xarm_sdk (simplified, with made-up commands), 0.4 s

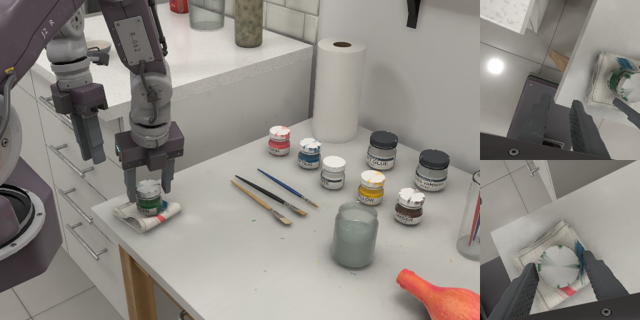R 404 53 56, 7 29 -95, 97 -22 0, 57. L 353 169 101, 2 -15 -99, 15 -98 15, 26. Camera -14 -720 624, 55 66 -50, 77 -64 0
right.set_servo_cartesian([403.6, 53.0, 55.9, 180.0, -17.3, 77.1])
right.set_gripper_position(441)
left.set_servo_cartesian([352.5, 168.8, 100.8, 171.2, 0.1, 8.5])
left.set_gripper_position(204)

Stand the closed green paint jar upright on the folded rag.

right.set_servo_cartesian([403.2, 51.8, 59.4, 179.9, -17.3, 77.2])
right.set_gripper_position(577)
left.set_servo_cartesian([352.4, 168.9, 100.7, 171.2, 0.1, 8.4])
